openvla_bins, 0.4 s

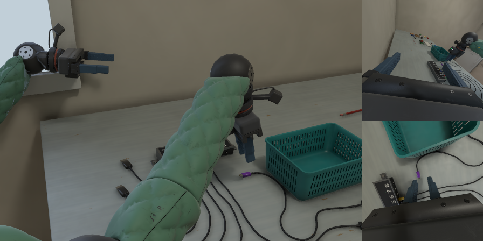R 153 76 903, 23 81 53, 32 45 -83, 26. L -207 -160 1072, 100 5 7, 4 41 -91, 110. Camera 1377, 1 -88 -47

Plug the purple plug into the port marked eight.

134 146 152 128 130 128 60 128 128 128 128 128 128 255
